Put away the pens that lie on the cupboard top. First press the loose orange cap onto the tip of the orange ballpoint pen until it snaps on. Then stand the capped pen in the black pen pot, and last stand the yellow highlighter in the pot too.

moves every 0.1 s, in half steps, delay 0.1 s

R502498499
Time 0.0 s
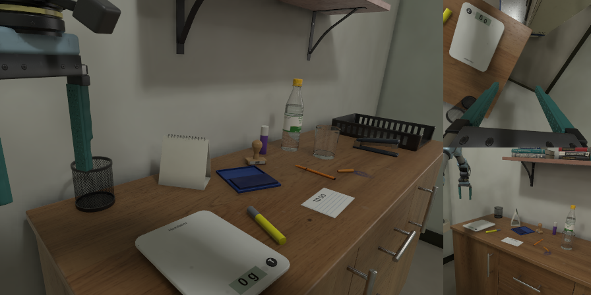C518 R456535319501600500460500409080e535430305

R504498505500502500500
R511500510500508500500
R522502523499518498500
R533504533498528496500
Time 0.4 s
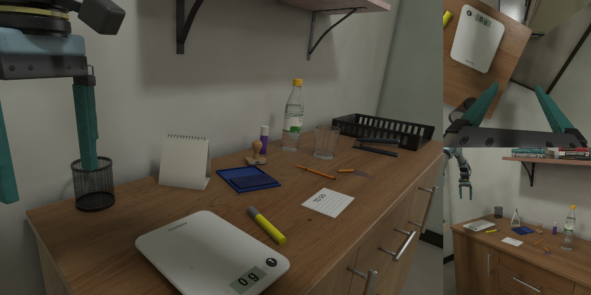C518 R458535320501600500456500410080e536430305

R548506546496538497500
R562506559496546495500
R570506566496554495500
R571510570496558495500
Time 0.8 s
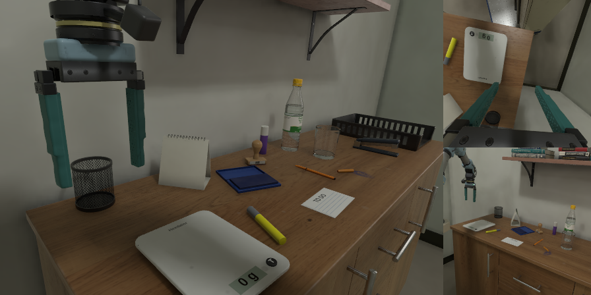C518 R469536331504600496431500427080e540428307

R571508570494558496500
R571508570494558496500
R571508570494558496500
R569508571492558497500
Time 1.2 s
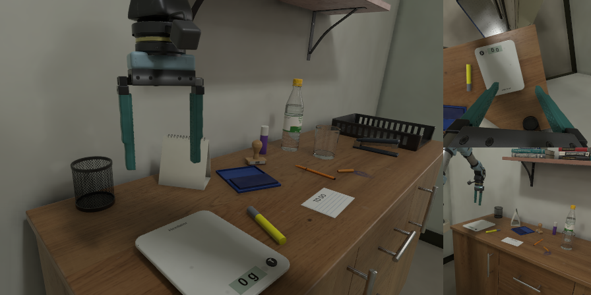C518 R484539346503600491407500464080e546426311

R569508571493558499500
R569508571493556499500
R569508571493556499500
R569510571494558501500
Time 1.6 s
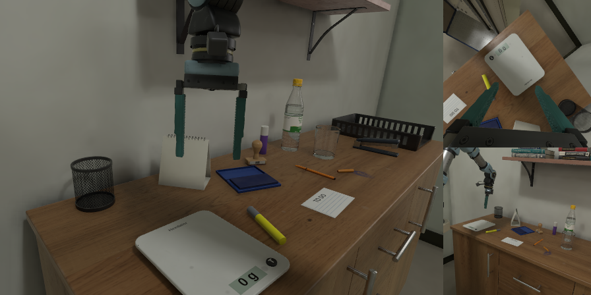C518 R499541361499599484400500505080e550426317

R569510571495558503500
R568508572493558503460
R568508572493558503460
R568508572495558503460
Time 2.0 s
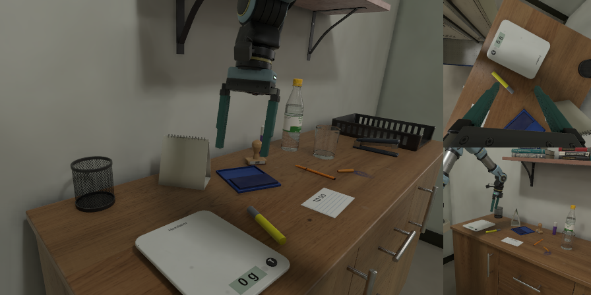C518 R513543376490598481412500547072e555426324

R569508574495558504466
R569508574495558504500
R569508574496558506500
R567508574496558506500
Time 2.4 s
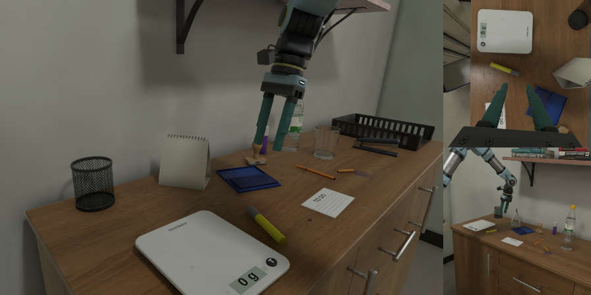C518 R527545392480597484440500580036e560428332

R567508574496558506500
R567510574499556507500
R569510574501556506500
R569514574499558507500
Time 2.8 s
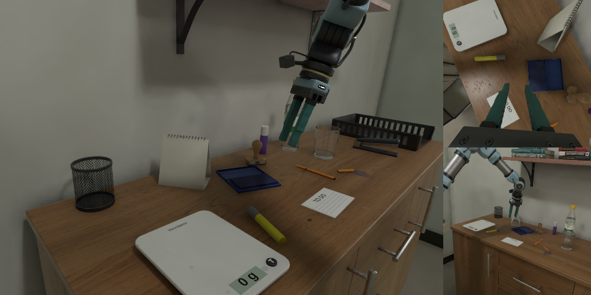C518 R542547408470595493479500598034e565432340

R567520574500558509500
R567526574502558508500
R566532573503558505500
R565538571503558505500
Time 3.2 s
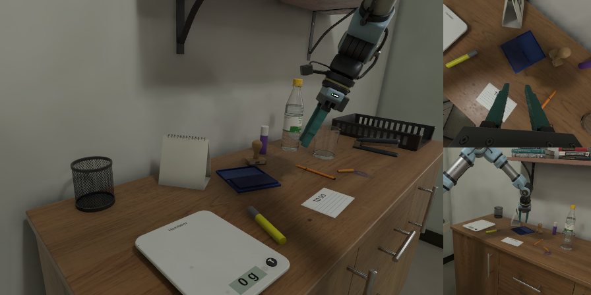C518 R556552424465593507522501598034e570436348

R561544568503558507500
R557550564505556506500
R550554554504548505500
R544554545504538503500e504540536
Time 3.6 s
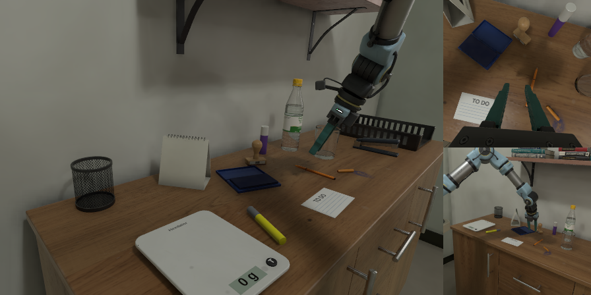C518 R569563439467592524560501580034e573443357

R534546535504526503500
R522534523503512501500
R512518512502504499500
hold
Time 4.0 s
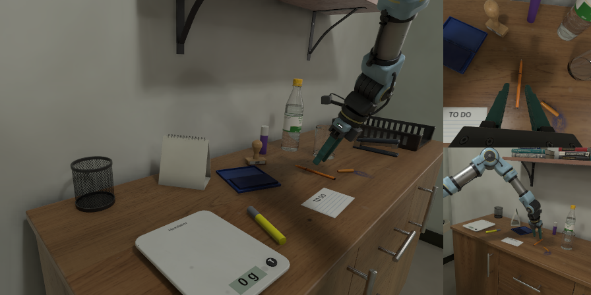C518 R575572445470591530572501570034e575451364

hold
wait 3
R501496497
hold
hold
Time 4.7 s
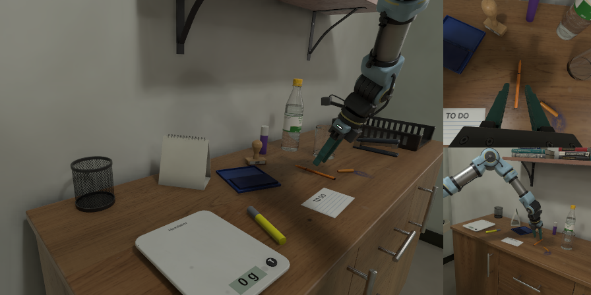C518 R575572446471591530572500570034e575452364

hold
R502500499
R504504498
R504506498500502500500
R504506498
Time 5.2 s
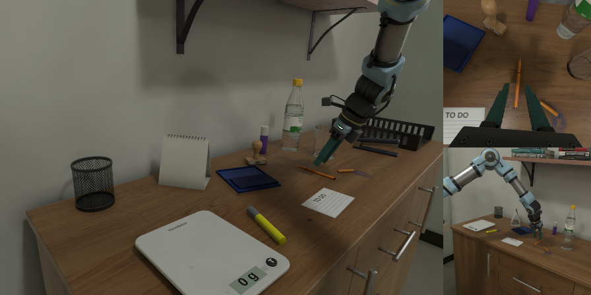C518 R576573445471591530572500569034e575452364

R504504498
R505504497
R505506497501502502500
R505506497
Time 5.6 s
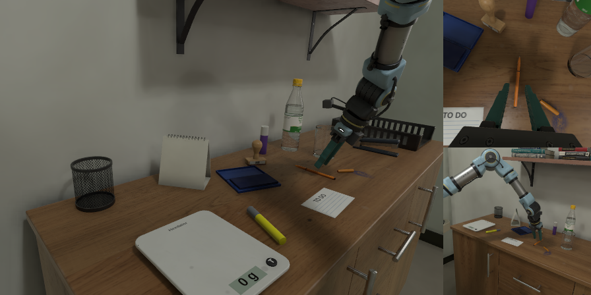C518 R577574445471591530572500569034e576452365

R504506498
R502506499
R500508500
R500508500
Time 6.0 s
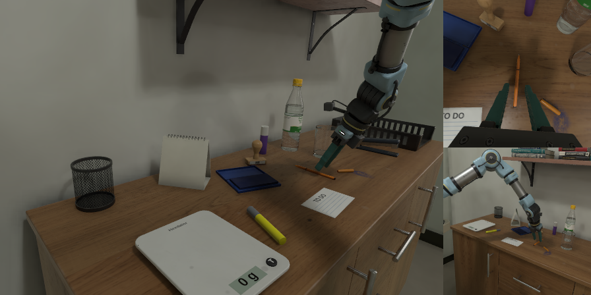C518 R577576445471590531573500568034e577453366

R499508498
R501506497
R502508499
R502508499
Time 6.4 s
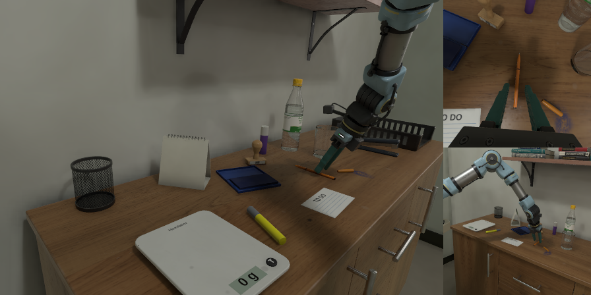C518 R577578445471590531573500568034e577454366

R499508498
R499506498
R500506500
R500506500
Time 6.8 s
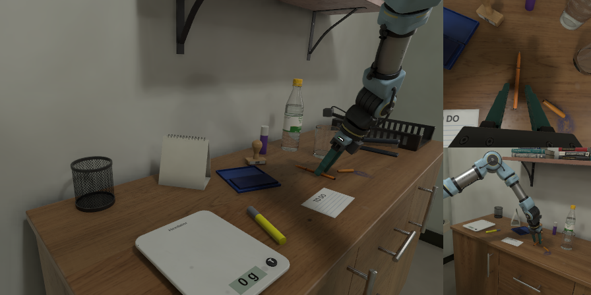C518 R577580445471590531573500568034e577455367

R499508498
R499508498
R500498500
hold
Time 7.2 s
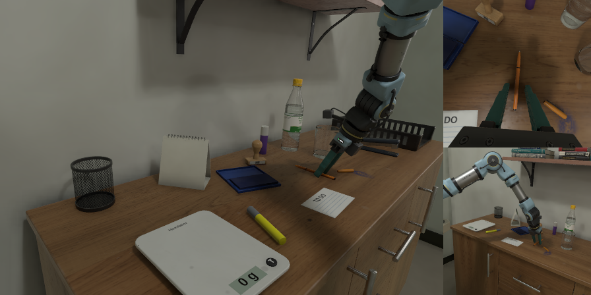C518 R577581445470590531573501568034e578456368

hold
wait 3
R501498497500500500466
hold
hold
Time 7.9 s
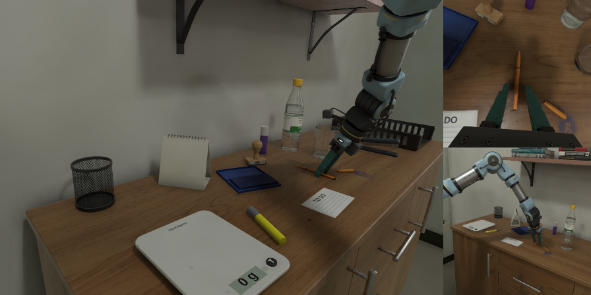C518 R577581445471590531573501568030e578456368

hold
hold
hold
hold
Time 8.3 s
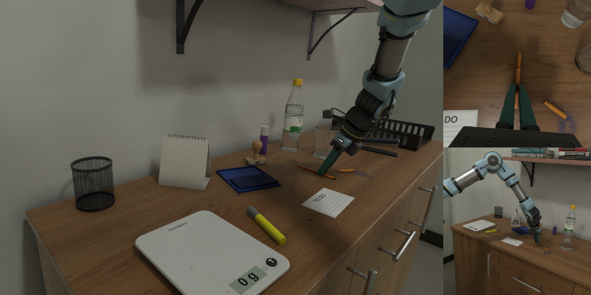C518 R577581445471590531573501568007e578456368

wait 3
R503486501
R510474502500496500500
R532468502500486500500
R558472505499476498500
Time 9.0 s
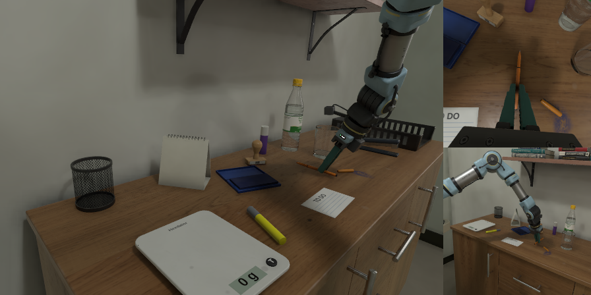C518 R579578445470590530571500570007e578455367

R578484509499470498500
R585494510500464500500
R587498511500462500500
R587498514500464500500
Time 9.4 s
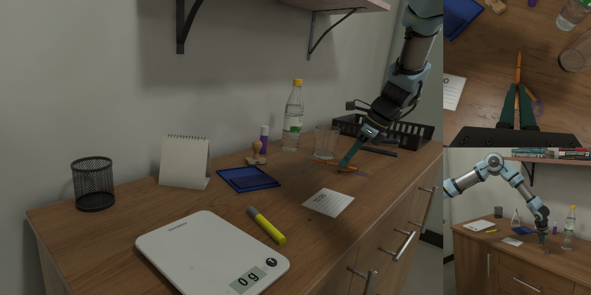C518 R595575448464591522553500585007e588458370

R583500516500464500500
R583498516500464500500
R581498517500464500500
R578498516502464499500
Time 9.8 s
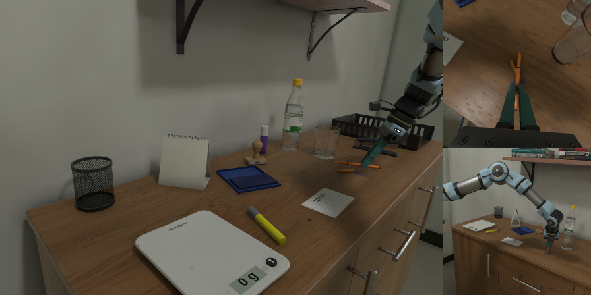C518 R613575451460591511528501596007e601468375

R572500516502464499500
R565500515500466500500
R551508509500474500500
R532516502500484500500
